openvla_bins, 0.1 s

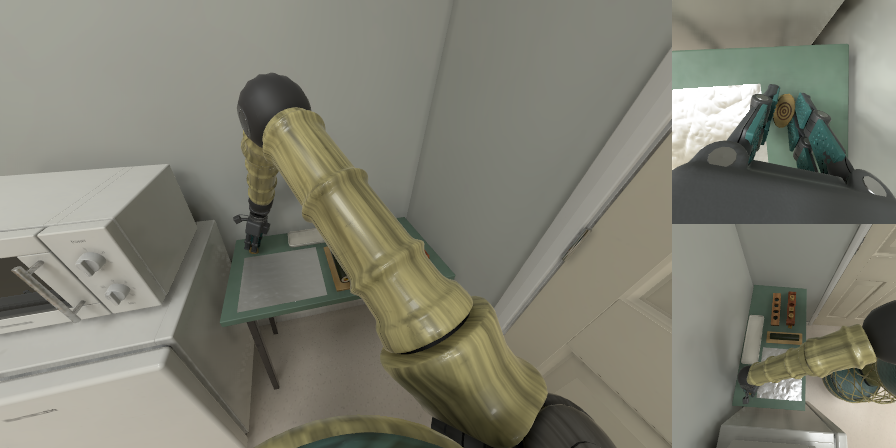R -349 87 940, -34 75 57, 12 -57 81, 23. Head -31 35. Camera 1377, 0 -82 -58

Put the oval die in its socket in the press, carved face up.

128 126 126 128 128 128 33 128 128
